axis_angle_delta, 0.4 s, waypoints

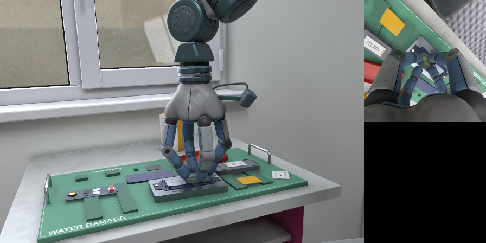R 407 203 49, 0 0 -100, -17 99 0, 25, tips 0 -22 158, 23 0 158, 0 23 158, -23 0 158. Camera -116 274 246, 98 -9 -20, -10 -99 -3

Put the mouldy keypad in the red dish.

position: 0.0 0.0 -0.6; gripper: 2.4; thumb: 0.0 0.2 0.0; index: -0.3 0.0 0.0; middle: 0.0 -0.3 0.0; ring: 0.3 0.0 0.0
